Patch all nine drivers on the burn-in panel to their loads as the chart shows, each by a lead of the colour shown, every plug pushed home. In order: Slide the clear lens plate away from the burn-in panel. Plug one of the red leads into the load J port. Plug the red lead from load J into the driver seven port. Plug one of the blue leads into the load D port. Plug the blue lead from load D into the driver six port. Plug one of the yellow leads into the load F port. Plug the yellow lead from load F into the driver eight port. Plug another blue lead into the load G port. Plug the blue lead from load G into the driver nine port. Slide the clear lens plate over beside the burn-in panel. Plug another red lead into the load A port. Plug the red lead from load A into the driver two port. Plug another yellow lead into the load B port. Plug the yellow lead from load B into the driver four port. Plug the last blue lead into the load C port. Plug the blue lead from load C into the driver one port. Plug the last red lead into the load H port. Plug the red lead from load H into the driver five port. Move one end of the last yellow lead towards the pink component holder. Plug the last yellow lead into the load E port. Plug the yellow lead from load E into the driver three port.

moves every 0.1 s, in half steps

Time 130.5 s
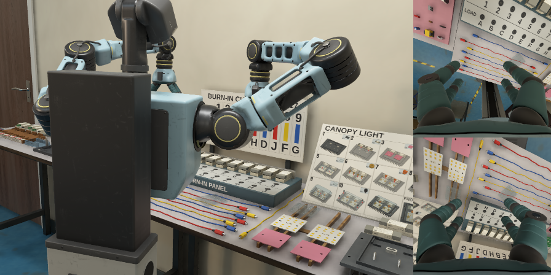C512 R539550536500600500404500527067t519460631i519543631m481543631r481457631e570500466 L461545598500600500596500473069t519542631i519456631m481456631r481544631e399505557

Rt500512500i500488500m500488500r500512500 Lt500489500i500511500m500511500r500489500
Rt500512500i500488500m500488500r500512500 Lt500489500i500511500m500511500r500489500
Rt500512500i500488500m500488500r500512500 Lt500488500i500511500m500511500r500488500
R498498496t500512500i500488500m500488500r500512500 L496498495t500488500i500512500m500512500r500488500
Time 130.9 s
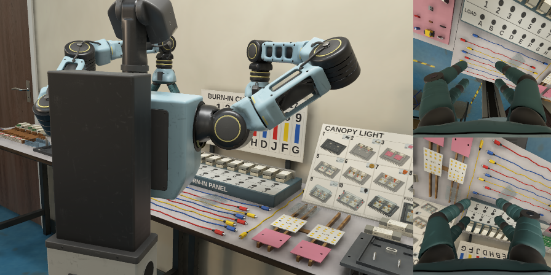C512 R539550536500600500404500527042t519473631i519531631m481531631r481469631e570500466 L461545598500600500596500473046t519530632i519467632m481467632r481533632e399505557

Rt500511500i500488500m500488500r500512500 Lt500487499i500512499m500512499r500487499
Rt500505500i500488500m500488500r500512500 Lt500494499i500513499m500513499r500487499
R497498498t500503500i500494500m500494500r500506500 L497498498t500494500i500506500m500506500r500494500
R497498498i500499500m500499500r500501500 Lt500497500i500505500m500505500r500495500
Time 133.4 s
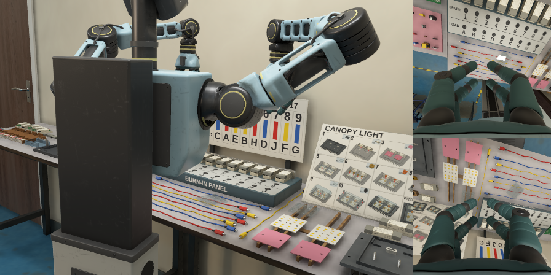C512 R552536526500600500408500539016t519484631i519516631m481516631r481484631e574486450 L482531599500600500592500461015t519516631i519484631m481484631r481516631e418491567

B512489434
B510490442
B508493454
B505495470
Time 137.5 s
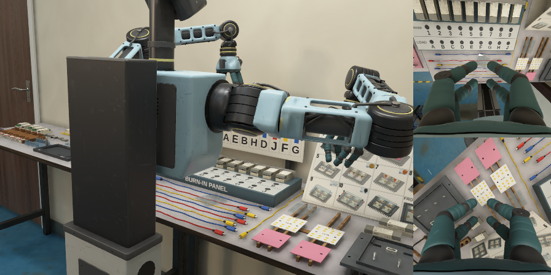C512 R591565497480598493467500594016t519484631i519516631m481516631r481484631e587529428 L520532590505600495582493443015t519516631i519484631m481484631r481516631e444492576

L568522426449482458500e489530519
L583512410435474450500e484536523
L593494399417462444500e480546528
L600468397402450441500e475552531
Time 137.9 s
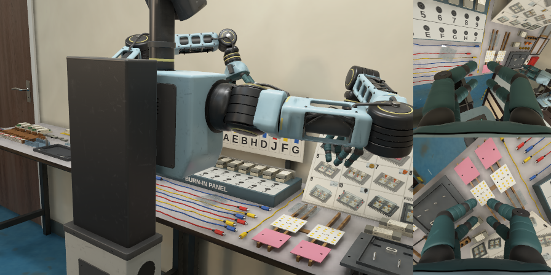C512 R591565497480598493467500594016t519484631i519516631m481516631r481484631e587529428 L535534574535586463581453466016t519516631i519484631m481484631r481516631e442497579

L599438411384438443500e469560532
L596412439366424450500e465566531
L586394483349412460500e460574531
L572396537334402473500e454580529
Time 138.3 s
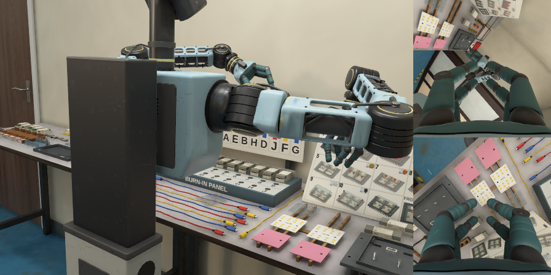C512 R591565497480598493467500594016t519484631i519516631m481516631r481484631e587529428 L552520564573535441564435541016t519516631i519484631m481484631r481516631e437506583

L555416592322396487500e450586525
L535460632314396498500e452604522
L515520649313400510500e458622517
L493584639322410521500e461644506
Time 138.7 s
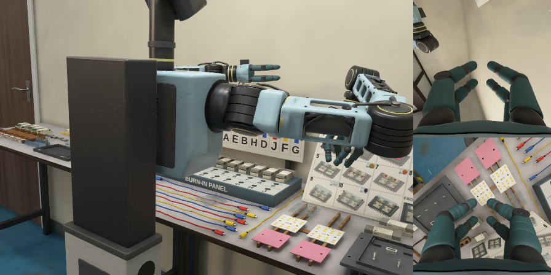C512 R591565497480598493467500594016t519484631i519516631m481516631r481484631e587529428 L559513583598491480521511597016t519516631i519484631m481484631r481516631e430519587

R497500498 L469646611333422539500e462652495
L436698582348434560500e453646483
L389724570371444582500e435614477
L337716574399448598500e416562479
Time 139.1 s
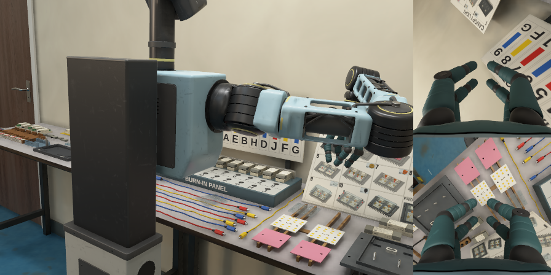C512 R591565497480598493467500594016t519484631i519516631m481516631r481484631e587529427 L549542600596522516473577558016t519516631i519484631m481484631r481516631e422541586

L288684581424454608500e403508484
L252644572440460610500e397472485
L236606550447466607500e401458483
L233570521449474601500
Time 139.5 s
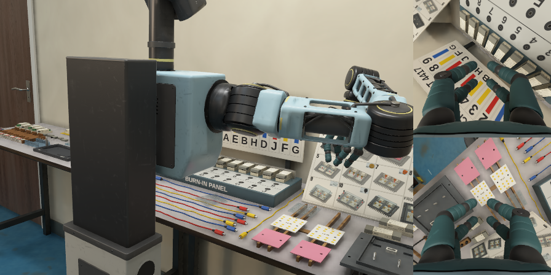C512 R591565497480598493467500594016t519484631i519516631m481516631r481484631e587529428 L511567611563575518423560521016t519516631i519484631m481484631r481516631e405541583

L241540492450482592500
L258512472452488584500
L281494457454492573500
L309480453457496563500
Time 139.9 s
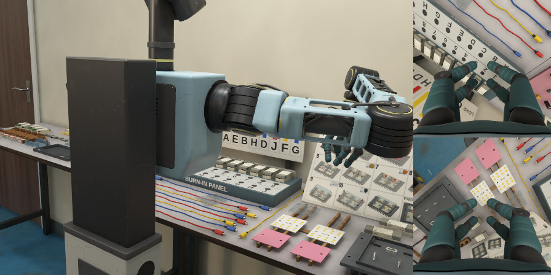C512 R591565497480598493467500594016t519484631i519516631m481516631r481484631e587530428 L473570607525597499403525504016t519516631i519484631m481484631r481516631e392534578

L339472452462498552500
L370470455468500541500
L401472463475500531500
L431478472481502523500
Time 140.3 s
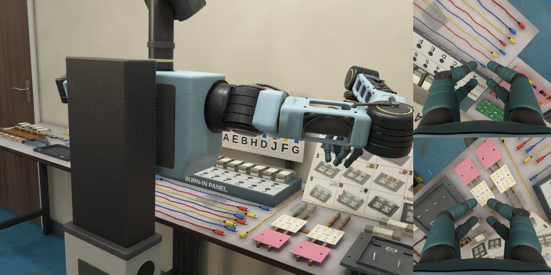C512 R591565497480598493467500594016t519484631i519516631m481516631r481484631e587530428 L452566600504598483400505501016t519516631i519484631m481484631r481516631e385530574

L460486483
L480494490
hold
hold
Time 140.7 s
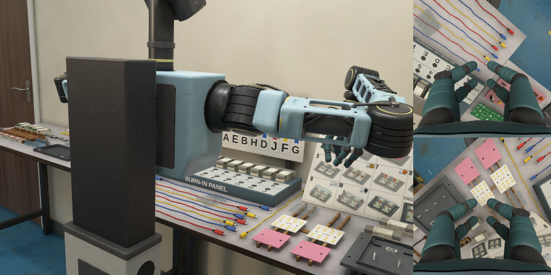C512 R591565497480598493467500594016t519484631i519516631m481516631r481484631e587530428 L449565599500598479400500502016t519516631i519484631m481484631r481516631e384529573

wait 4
L501500498
hold
hold
hold
L502508497497506500500t500508500i500492500m500492500r500508500
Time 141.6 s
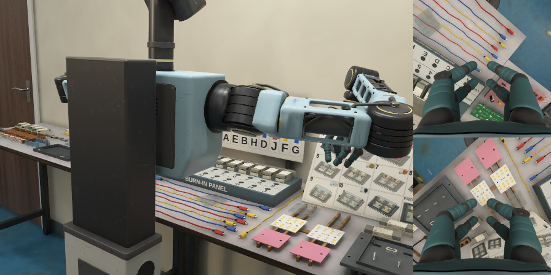C512 R591565497480598493467500594016t519484631i519516631m481516631r481484631e587530428 L449565599500598479400500501016t519516631i519484631m481484631r481516631e385530573

L507518497496514502500t500519500i500480500m500480500r500520500
L515536496493528503500t500524500i500475500m500475500r500525500
L521552495490540503500i500481500m500481500r500519500
L526562494488548503500
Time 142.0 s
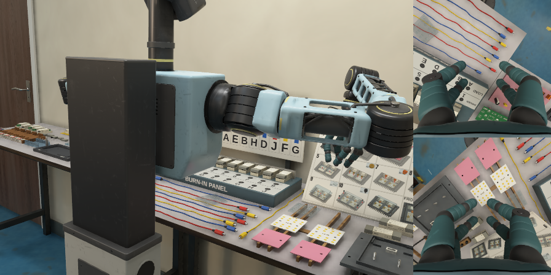C512 R591565497481598493467500594016t519484631i519516631m481516631r481484631e587530428 L451570598496597476401499514060t519539631i519462631m481462631r481538631e388532575

L526568494485552504500
L529570494485552504500
L528570496486552505500
L527570497489548505500
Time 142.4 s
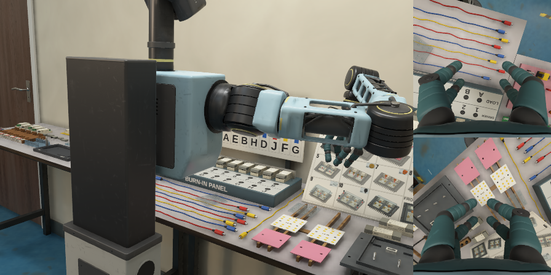C512 R591565497481598493467500594016t519484631i519516631m481516631r481484631e587530428 L455581598486594470409499541067t519542631i519458631m481458631r481542631e395537579

L524570498490540503500
L518570499493528503500
L513572502
L509572504500508500500
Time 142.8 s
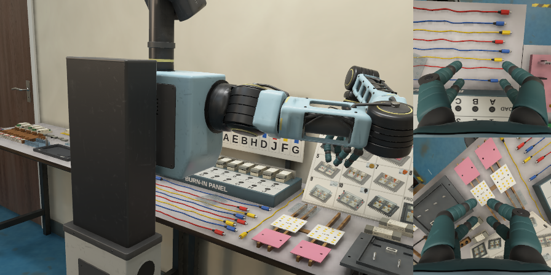C512 R591565497481598493467500594016t519484631i519516631m481516631r481484631e587530428 L459592598478593469418500557067t519542631i519458631m481458631r481542631e402542581

L506574505
L506572505
L505572504
L505566504
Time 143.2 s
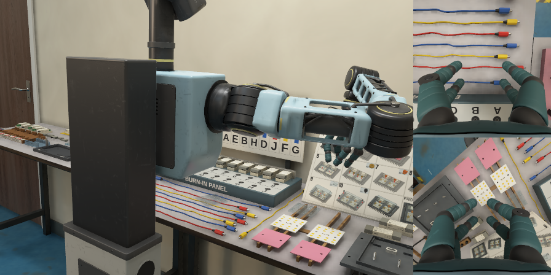C512 R591565497481598493467500594016t519484631i519516631m481516631r481484631e587530428 L460602599478593469419500558067t519542631i519458631m481458631r481542631e404546581

L503560502
L502550501
L500542500
L498536499
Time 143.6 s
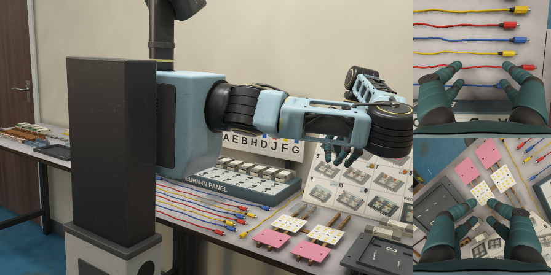C512 R591565497480598493467500594016t519484631i519516631m481516631r481484631e587530428 L461613599478593469419500558067t519542631i519458631m481458631r481542631e406549580

L498532499
L498528499
L500520500
L503512502500498500500
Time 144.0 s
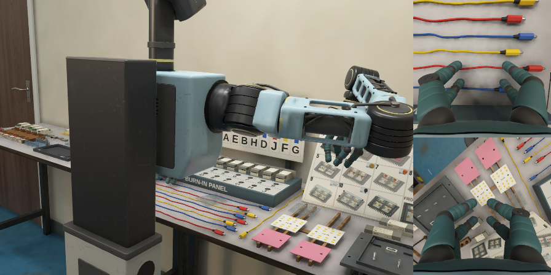C512 R591565497480598493467500594016t519484631i519516631m481516631r481484631e587530428 L461618600478593470419500558067t519542631i519458631m481458631r481542631e407551580

L505504506500494500500
L509502511500490500500
L511500515500488500500
L513500517500490500500
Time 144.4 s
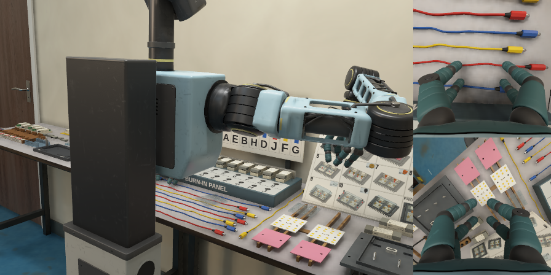C512 R591565497480598493467500594016t519484631i519516631m481516631r481484631e587530428 L462618601479593468416500555067t519542631i519458631m481458631r481542631e409551580

L511498513501492498500
L506488505501498498500
L505472494501504498500e498482506
L506448477500510500500e494478505
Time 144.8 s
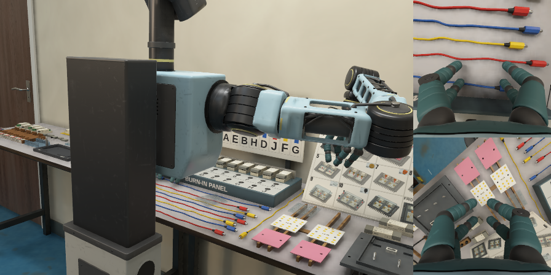C512 R591565497480598493467500594016t519484631i519516631m481516631r481484631e587530428 L464617602480593468415500553067t519542631i519458631m481458631r481542631e410551581

L513430462500512500500t500494500i500506500m500506500r500494500
L524418446500510500500t500488500i500512500m500512500r500488500
L533418437t500488500i500512500m500512500r500488500
L533428440499504502500t500488500i500512500m500512500r500488500
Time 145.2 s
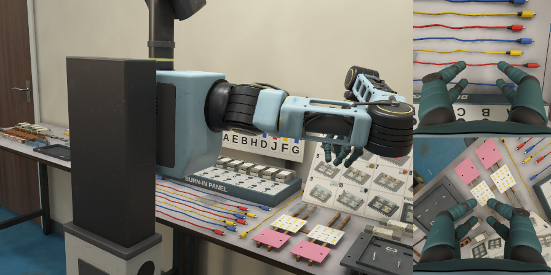C512 R591565497480598493467500594016t519484631i519516631m481516631r481484631e587529428 L466607597479593470418500557052t519533631i519465631m481465631r481535631e409547582

L526444450t500488500i500512500m500512500r500488500
L516466467t500490500i500512500m500512500r500488500
L509482481t500494499i500510498m500510498r500490498
Lt500497500i500504500m500504500r500496500
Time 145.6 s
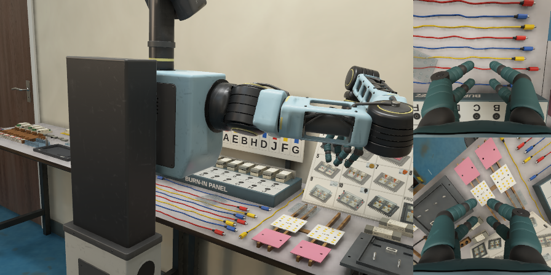C512 R591565497480598493467500594016t519484631i519516631m481516631r481484631e587529428 L471598589478593470419499558023t519519631i519480631m481480631r481520631e410546582

Lt500492498i500510497m500510497r500489497
L498498499t500486495i500520492m500520492r500480492
Lt500501501i500499501m500499501r500501501
L507498490t500506502
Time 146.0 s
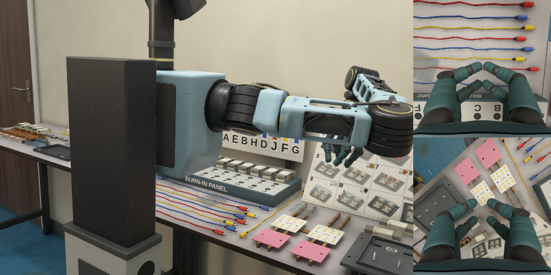C512 R591565497480598493467500594016t519484631i519516631m481516631r481484631e587529428 L471598589478593470419500558001t519509628i519493627m481492627r481507627e410546582

L523500475e516500505
L551500450e537496510
L581500423e563500511
L606498402t500501500r500501500
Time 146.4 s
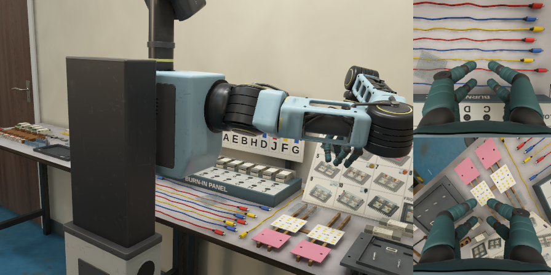C512 R591565497481598493467500594016t519484631i519516631m481516631r481484631e587530428 L477598583478593470419499558018t519517631i519483631m481482631r481518631e415546583

L618498388500500497500
L619502387
L614510390
L594532408
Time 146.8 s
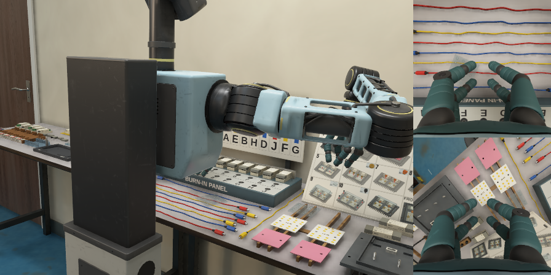C512 R591565497480598493467500594016t519484631i519516631m481516631r481484631e587529428 L496599566478593470419500559019t519518631i519482631m481482631r481518631e432550583

L565564434
L538586461
L516592482
L503578492
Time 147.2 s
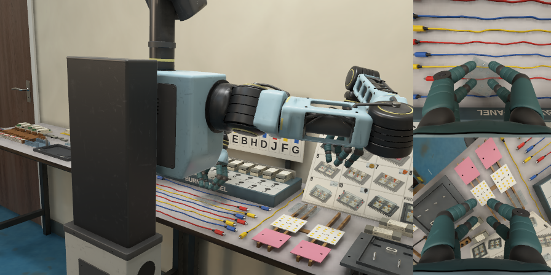C512 R591565497480598493467500594016t519484631i519516631m481516631r481484631e587529428 L505610557478593469419500558019t519518631i519482631m481482631r481518631e441555579

L497556498
L495532496
L491516491
L484508481
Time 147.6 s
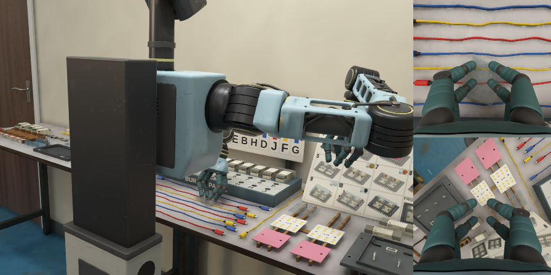C512 R591565497480598493467500594016t519484631i519516631m481516631r481484631e587529428 L505616557479593469419500558019t519518631i519482631m481482631r481518631e441558578

L476508472e483502503
L468506462
L465506457
L462506453m500498501r500503502
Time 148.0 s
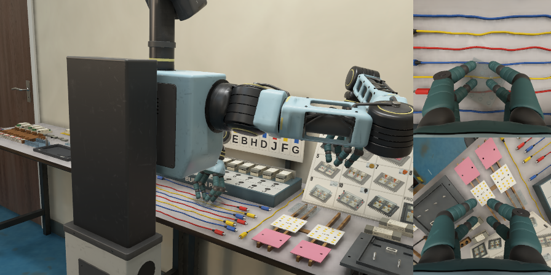C512 R591565497480598493467500594016t519484631i519516631m481516631r481484631e587529428 L502616552479593470419501558019t519518631i519482631m481483630r481515630e438558578

L461506452r500504502
L461506452r500505502
L461506452m500497501
R497498500 L461506452r500506502
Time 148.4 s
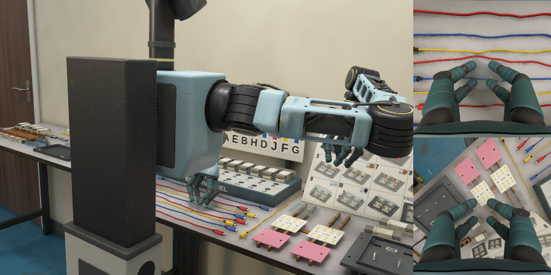C512 R591565497480598493467500594016t519484631i519516631m481516631r481484631e587529428 L497616545479593470419501558019t519518631i519482631m481484630r481516630e434559578

L461506452r500506502
L462504453m500496502r500507502
L462504453r500506502
L462504453m500496502r500506502
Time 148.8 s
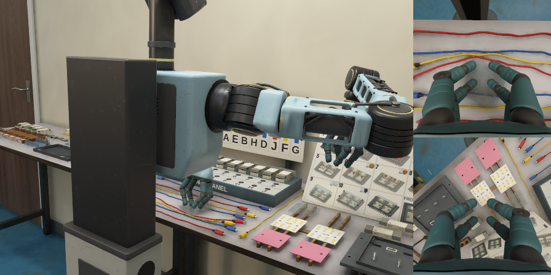C512 R591565497480598493467500594016t519484631i519516631m481516631r481484631e587529428 L492617538479593470419501558019t519518631i519482631m481482631r481518631e430561578

L462502453m500498501
L462502453m500501499
L464502454
L468502459r500501501
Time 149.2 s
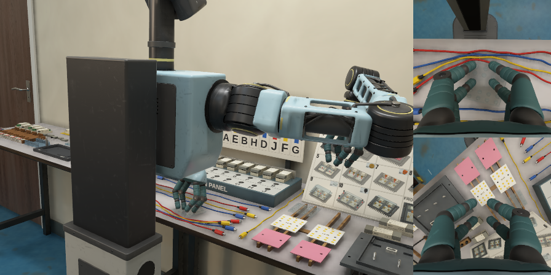C512 R591565497480598493467500594016t519484631i519516631m481516631r481484631e587529428 L486617530479593470419500558019t519518631i519482631m481481631r481521632e428562577

L473502466
L480496476r500500501
L486484485
L494462498r500499500
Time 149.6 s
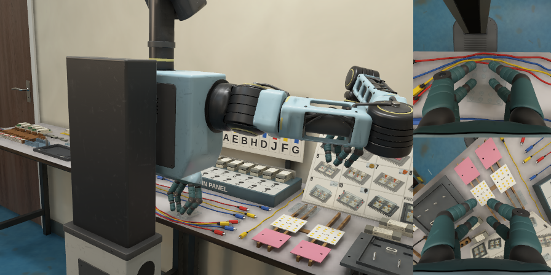C512 R591565497480598493467500594016t519484631i519516631m481516631r481484631e587529428 L483616526479593470419500558019t519518631i519482631m481482631r481521633e426563576

L505436511r500498499
L514414522r500497499
L523400534r500498499e525456523
L524402535
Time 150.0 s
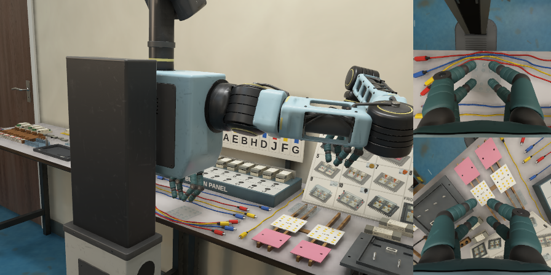C512 R591565497480598493467500594016t519484631i519516631m481516631r481484631e587529428 L485605529479593469419501558019t519518631i519482631m481482631r481519632e428559579

L521416532
L515442523e518462516
L508466513
hold
